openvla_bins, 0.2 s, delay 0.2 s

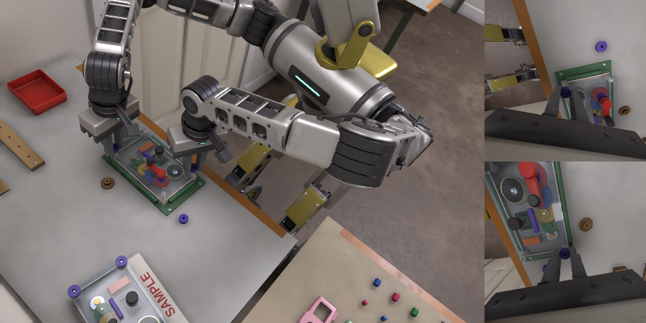R -280 -35 828, -19 59 78, -59 57 -57, 19. L -108 9 836, -18 60 78, -90 23 -38, 19. Base. Camera 737, 18 -59 -78

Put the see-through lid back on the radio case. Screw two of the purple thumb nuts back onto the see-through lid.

128 128 128 117 165 177 1 128 128 128 117 165 176 1 128 128 128
